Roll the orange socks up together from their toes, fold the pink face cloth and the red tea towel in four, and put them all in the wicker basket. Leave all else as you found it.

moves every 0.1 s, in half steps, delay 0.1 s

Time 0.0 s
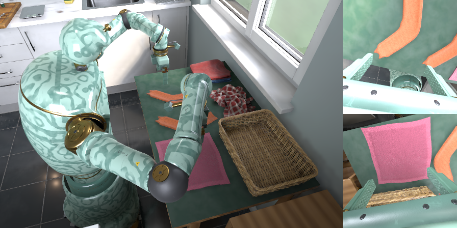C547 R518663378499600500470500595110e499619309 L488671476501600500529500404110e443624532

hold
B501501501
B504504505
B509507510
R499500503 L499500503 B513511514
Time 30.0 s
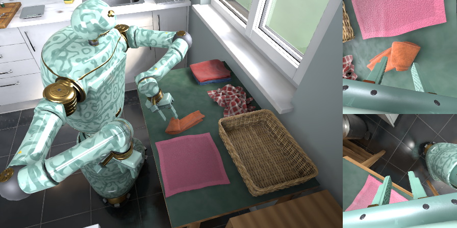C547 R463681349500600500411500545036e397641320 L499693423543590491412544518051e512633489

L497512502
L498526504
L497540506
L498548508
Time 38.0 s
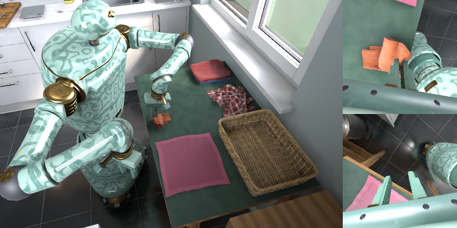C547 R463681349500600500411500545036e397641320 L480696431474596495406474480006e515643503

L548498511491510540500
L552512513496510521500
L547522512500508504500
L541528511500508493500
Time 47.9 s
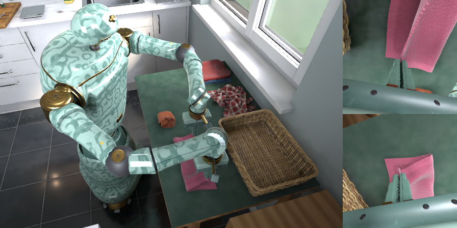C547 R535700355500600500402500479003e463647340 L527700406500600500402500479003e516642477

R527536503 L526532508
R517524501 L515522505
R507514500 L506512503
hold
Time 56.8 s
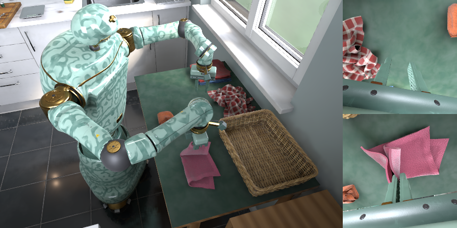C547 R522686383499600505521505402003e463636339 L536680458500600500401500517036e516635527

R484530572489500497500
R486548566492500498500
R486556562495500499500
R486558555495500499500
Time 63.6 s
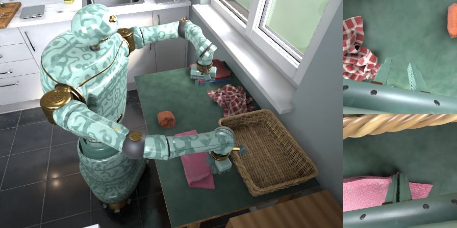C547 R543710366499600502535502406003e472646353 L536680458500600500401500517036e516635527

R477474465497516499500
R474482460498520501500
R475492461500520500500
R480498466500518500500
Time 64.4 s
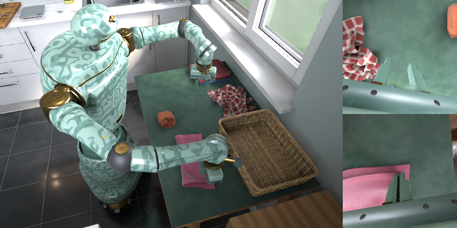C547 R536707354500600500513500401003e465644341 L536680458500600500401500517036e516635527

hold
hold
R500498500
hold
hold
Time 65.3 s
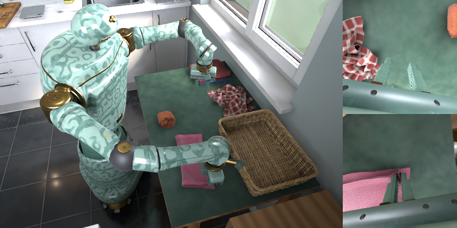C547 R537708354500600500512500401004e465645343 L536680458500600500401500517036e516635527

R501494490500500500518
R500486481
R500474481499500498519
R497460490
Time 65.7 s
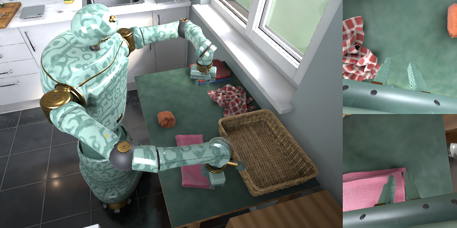C547 R537706351500600500512500401023e465644343 L536680458500600500401500517036e516635527

R489454516497500499510
R480456553496500500500
R473468584494500501511
R469482604494500501500
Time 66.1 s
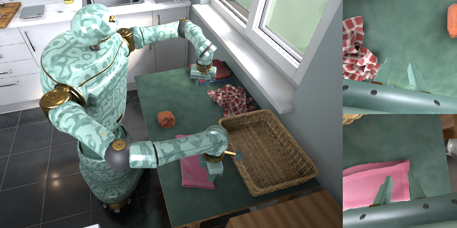C547 R534697360501600497512497401044e464638340 L536680458500600500401500517036e516635527

R467494613495502499505
R466498615495502499500
R464500619494500501500
R465502614494500501500
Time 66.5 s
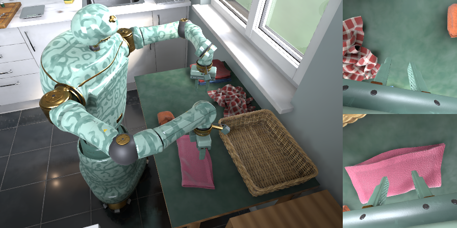C547 R527696382501600492511492401049e466637344 L536680458500600500401500517036e516635527

R467506610495500499500e527512549
R471512596497500499500
R475514580498500501500
R482514552
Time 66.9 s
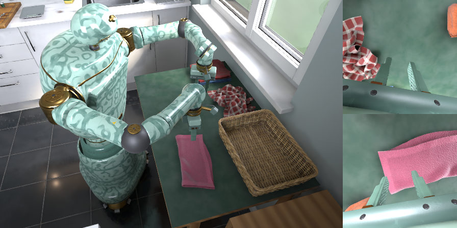C547 R521698405501599488511488401049e473639354 L536680458500600500401500517036e516635527

R490510529
R495504512
hold
hold
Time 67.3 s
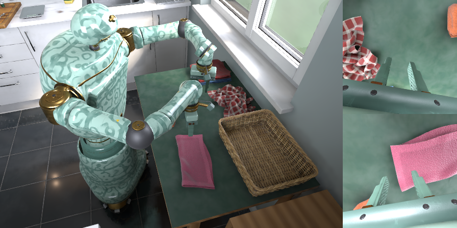C547 R519700411501599488511488401049e475641359 L536680458500600500401500517036e516635527

hold
hold
R499498498499500498500
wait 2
R497502499
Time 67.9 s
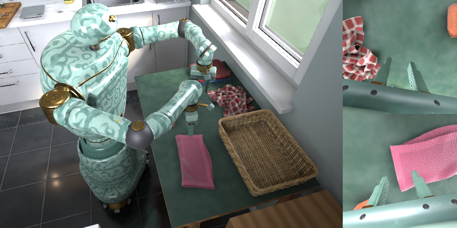C547 R519700411502599488511488401049e475641359 L536680458500600500401500517036e516635527

R496520498
R495540496500502500500
R494546494
R495540496500502500500
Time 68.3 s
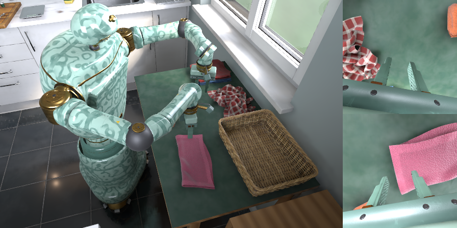C547 R518704410501599488510488401049e474644359 L536680458500600500401500517036e516635527

R496530498
R499520498
R499512498
R499512498500500500489
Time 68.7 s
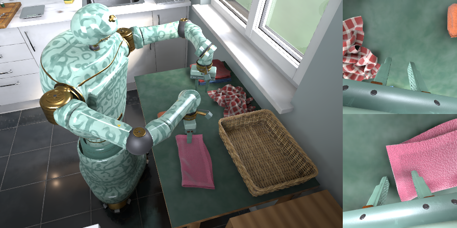C547 R518711410501599488509488401049e474648358 L536680458500600500401500517036e516635527

R500510493
R501508486498500501477
R500506481497500499500
R500506484497500499490
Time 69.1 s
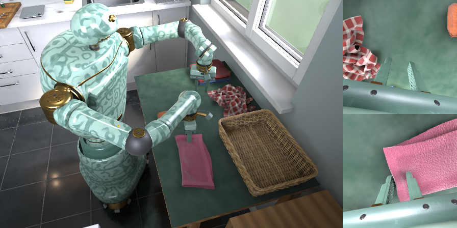C547 R518711409501599489509489401024e473648357 L536680458500600500401500517036e516635527

R500506481498500501490
R500506481500500500492
R501506478500502500492
R501508483
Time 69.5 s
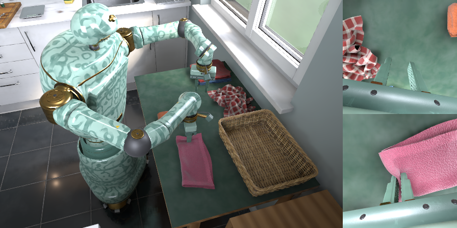C547 R518711406501599488510488401007e472647355 L536680458500600500401500517036e516635527

R501508486498500501500
R500508488
hold
hold
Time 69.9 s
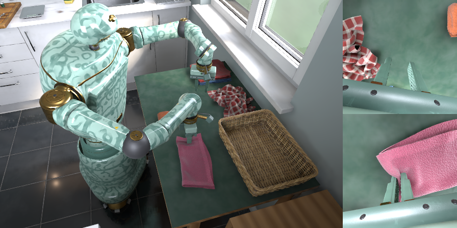C547 R518711405501599489510489401007e472647354 L536680458500600500401500517036e516635527

hold
R500504500
R498502513
R497496534
R495490550
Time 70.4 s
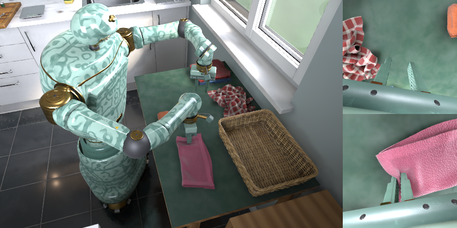C547 R518711405501599488509488401006e473647355 L536680458500600500401500517036e516635527

R496480544502500499500
R499472522
R502462487505500501500
R503454459508500502500
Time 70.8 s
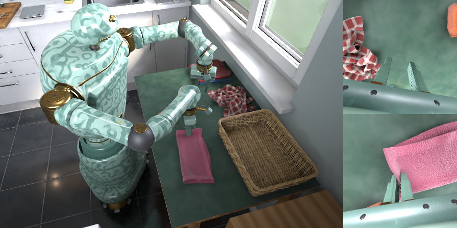C547 R518706413501599489509489401006e475644359 L536680458500600500401500517036e516635527

R506446439509500499500
R506440427509500499500
R506438424510500501500
R508440419511500503500
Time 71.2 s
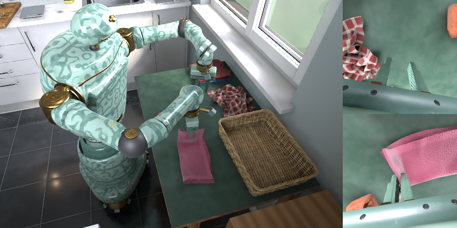C547 R519695401501600495509495401006e470639350 L536680458500600500401500517036e516635527

R508464419513500502500
R508490416513500502500
R507522421511500503500
R507546429510500501500
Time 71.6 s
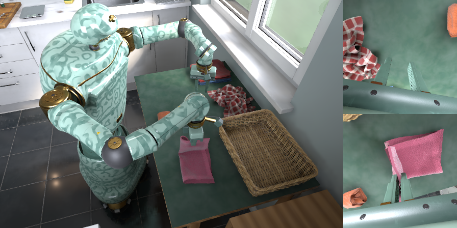C547 R521687383500600504509504401006e462635338 L536680458500600500401500517036e516635527

R506556436
R506554443503500501500
R505548453
R504542463
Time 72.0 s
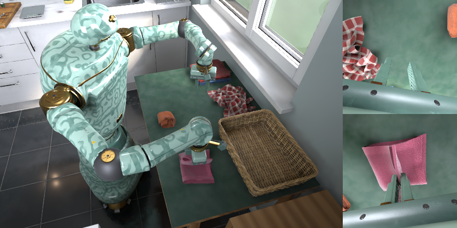C547 R523699368499599510509510401006e457642333 L536680458500600500401500517036e516635527

R502528476
R500516484
R499506494
hold
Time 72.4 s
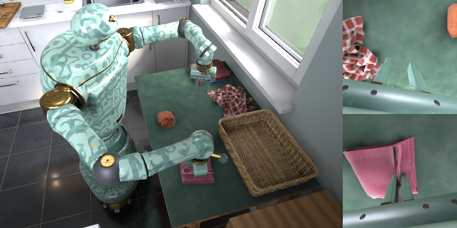C547 R523706362499599510509510401006e456645332 L536680458500600500401500517036e516635527

hold
R499498498500500500497 L506500483500504500500
R500498496500500500511 L513500462499506498500
R500500493 L521498434499510498500
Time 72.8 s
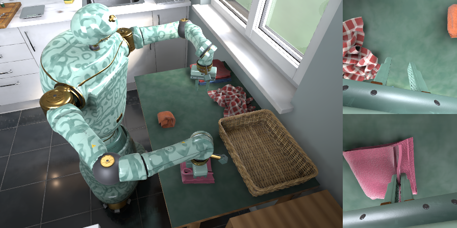C547 R523706362499599510509510401005e456645332 L537680456500600500402500518036e517635525

R500498488500500500507 L530498410499514498500
R501494478 L536500395498516497500
R502490471 L537500390498516497500
R503478466500504500500 L534500396500514496500
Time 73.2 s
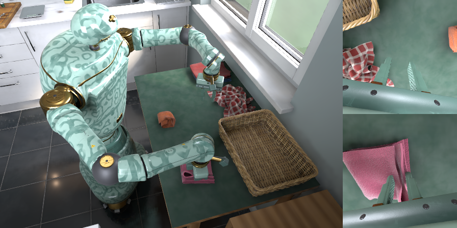C547 R524705359499599510509510401024e455645331 L543680438501600500404501528036e520636507

R503464466500510500500 L530502410499510494500
R507456480498526501500 L521502434498508497500
R508458498497546502506e505490504 L512500461
R513464513495566503500 L506500483498502497500
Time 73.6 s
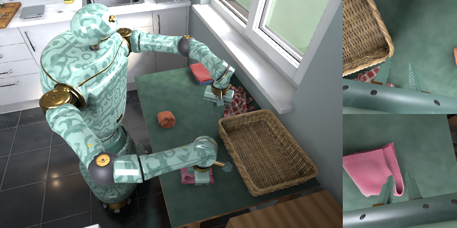C547 R525699352499599510499510401024e454641330 L549681419502600499407502536036e518637484

R513472522496582505504
R514476524496586505500
R515476526496590505500
R514476527497590502500 L500498500
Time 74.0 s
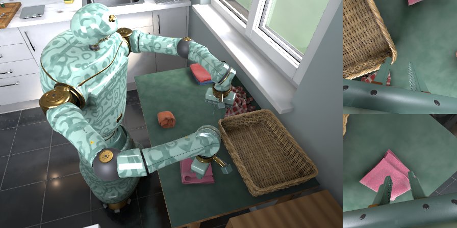C547 R528692356501600507444506417034e457640333 L550681416504600499407504537036e517637482

R514474527497590502500
R514474527497588502500
R516474530497588499503
R517474529497586499500
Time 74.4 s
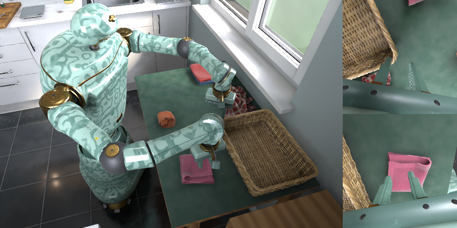C547 R531687362502600503404502471034e462639338 L550681416504600499407504536036e517637482

R516474528497580499500
R511478522499560498500
R506484515499540498500
R502492508499520498500
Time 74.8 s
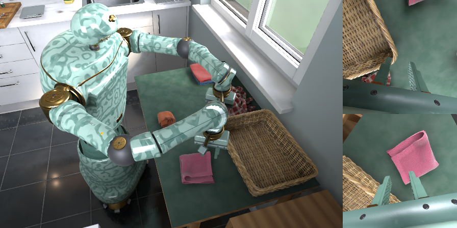C547 R535682367503600499404503528037e466638343 L550681416504600499407504536036e517637482

hold
hold
hold
B500499503
B501496512
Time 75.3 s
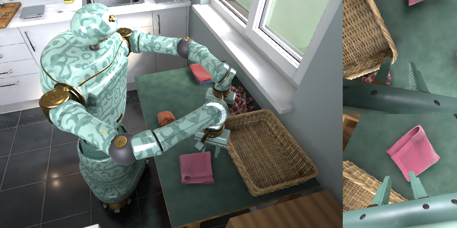C547 R536681368504600499407504537037e466637344 L550681416504600499407504536036e517637482

B503492525
R500500500 B505488538
B506484548
B506481557
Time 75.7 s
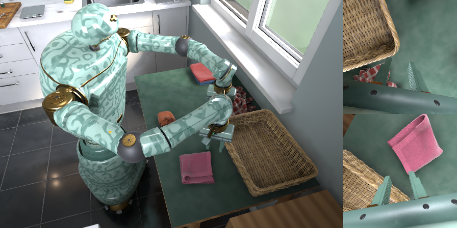C547 R543681377504600499404504528037e479638347 L553681426504600499404504528036e514637490

B507479565
B509478571
B510477574
B509476574
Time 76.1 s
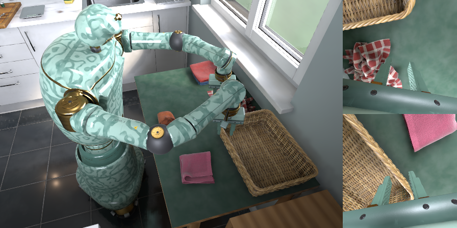C547 R555681395504600500401504511037e495638354 L556680445504600500401504511036e507637500

B508477571
R497496499500500500500 B508479567
B508481561
B506484551
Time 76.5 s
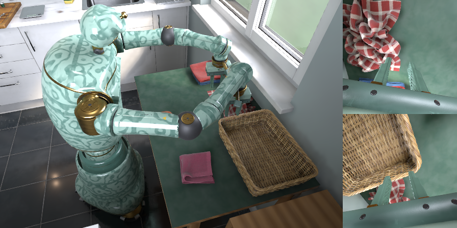C547 R565681421504600500401504489037e515637367 L555680470504600501401504489036e495637513

B504487541
B503490528
B502494516
R499500498
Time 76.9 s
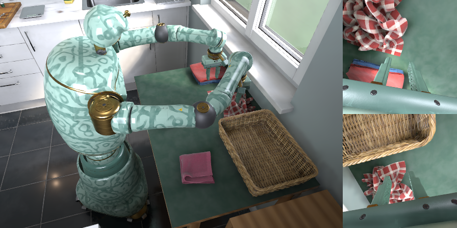C547 R568681437504600501403504476037e526637377 L552681485504600501403504476036e487637519

hold
hold
hold
hold
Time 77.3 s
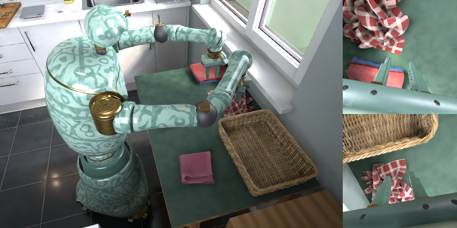C547 R568681438504600501403504475037e527637378 L552681485504600501403504475036e487637519

R498510501 L498510501
R494536501500502500500 L497534502500502500500
R493556504500504500500 L498554504500504500500
R493562504500506500500 L499558503500504500500
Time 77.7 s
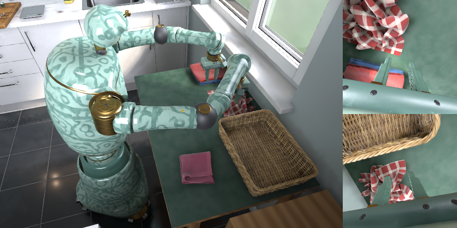C547 R568686438503600501403503476037e527640378 L552686486504600501403504476036e487639520

R493558504500506500500 L497556502500504500500
R492554502500504500500 L497554502500504500500
R491554505500504500500 L497552502500504500500
R493550504500506500500 L498548504500504500500
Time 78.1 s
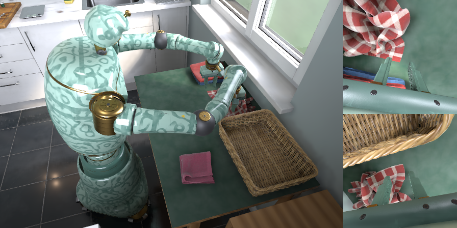C547 R566700439503600500402503480037e526648378 L552699487503600501402504479036e486647520

R494544501 L498542504500504500500
R494540501502504499500 L498538501500504500500
R497532502 L498530501
R498522501500502500500 L498522501
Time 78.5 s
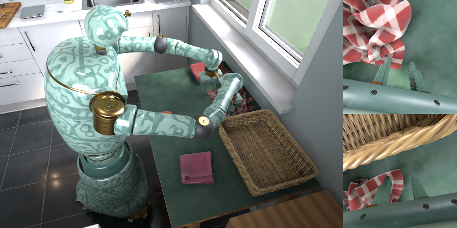C547 R565710440503600501401503483037e525655378 L552708487503600501402503482036e485653520

R497514499 L500512500
R499510498 L499510498
R502508499500500500491 L500508500500500500492
R505508501 L504508500
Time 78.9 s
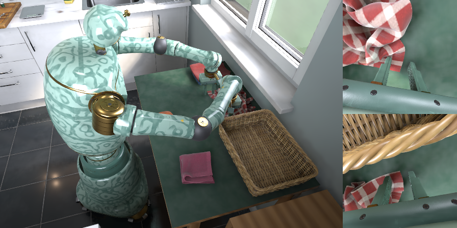C547 R565711440503600501401503484037e524656378 L552710487504600501402504482032e485654519

R513508502499500498484 L508506502500500500490
R515506502 L513506502
R513506502500500500491 L513506502498500501491
R514506501 L514506504
